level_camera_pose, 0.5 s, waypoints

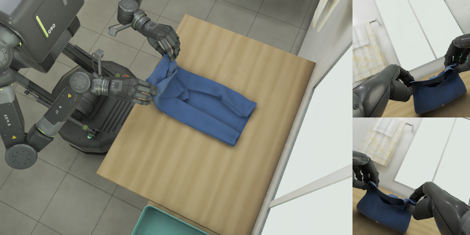R -109 976 459, 79 62 1, 59 -75 -29, 0, tips 16 43 122, 19 59 125, 4 58 125, -13 52 122, -28 54 109. L -51 976 582, 49 62 -62, -60 75 28, 0, tips 18 -46 121, 23 -60 126, 4 -56 124, -12 -53 122, -27 -54 109. Base. Camera 1074, -3 94 35, 100 3 0
R473744365579562501559425471000t500500500i500500500m500500500r500500500l500500500 L487744395549562438440575528000t500500500i500500500m500500500r500500500l500500500 B500500500

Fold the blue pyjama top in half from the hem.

R489733357555583511579452462000t503525487i501482493m500492497r500501500 L503733388525583450420547538000t501479489i497519492m500506497r500501500
